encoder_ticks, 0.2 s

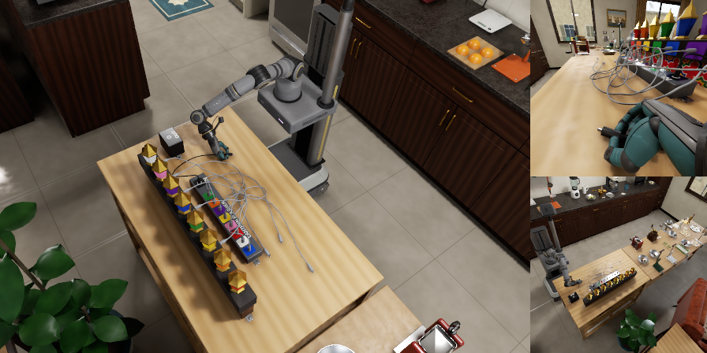R joints -20 63 -32 71 -99 -85 110, 513 167 -1, -57 38 -73, 61 79 -7, 3, tips 14 26 90, 16 45 92, 6 37 56. Torso joints 491. Base. Camera 1127 1196 1444, -38 -47 -80, -82 57 5
1819,2763,1685,2851,918,1084,3298,3,14,26,90,16,45,92,6,37,56,491,0,0,2048

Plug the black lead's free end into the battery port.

1816,2749,1681,2857,913,1078,3306,0,15,35,86,18,35,87,6,37,54,491,0,0,2048
